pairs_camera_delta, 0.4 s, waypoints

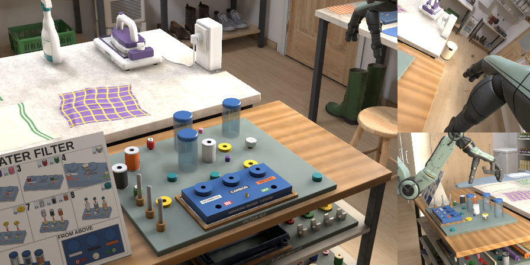R 476 -253 1643, 0 87 49, -29 -47 83, 115, tips 19 -13 147, 30 125 149, 8 126 150, -14 48 80. Base. Camera 927, 0 -87 -49

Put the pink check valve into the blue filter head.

position x=-47 y=-4 z=+6 rotation rx=-0.1 ry=-1.2 rz=-0.6 grip=-12 thumb thumb_x=+0 thumb_y=+8 thumb_z=+1 index index_x=+0 index_y=-12 index_z=+0 middle middle_x=+0 middle_y=-9 middle_z=+0 ring ring_x=+0 ring_y=+0 ring_z=+0 | base forward=+0 left=+0 turn_left=+0.0
